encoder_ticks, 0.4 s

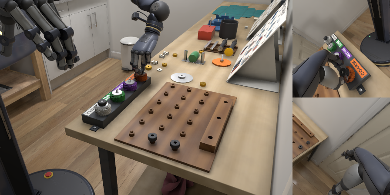R joints 97 70 -61 127 -97 97 -126, 439 -277 332, 0 0 -100, 100 0 0, 96, tips 15 -12 123, 21 106 124, 4 106 125, -13 107 122, -28 104 102. L joints 95 62 -111 99 128 -66 -86, 442 249 75, 1 0 -100, 34 94 0, 17, tips 17 -30 124, 24 -62 125, 6 -63 125, -10 -43 56, -22 -42 51. Torso joints 712. Base. Camera 703 -587 472, -24 83 -51, 96 27 -1
3157,2843,1359,3488,944,3150,611,96,15,-12,123,21,106,124,4,106,125,-13,107,122,-28,104,102,3126,2749,787,3180,3507,1300,1066,17,17,-30,124,24,-62,125,6,-63,125,-10,-43,56,-22,-42,51,712,0,0,2048

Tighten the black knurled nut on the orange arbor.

3159,2843,1359,3485,946,3152,609,96,15,-12,123,21,106,124,4,106,125,-13,107,122,-28,104,102,3123,2574,788,3060,3475,1004,651,2,14,-51,117,22,-52,122,5,-52,120,-11,-43,56,-22,-42,51,711,0,0,2048
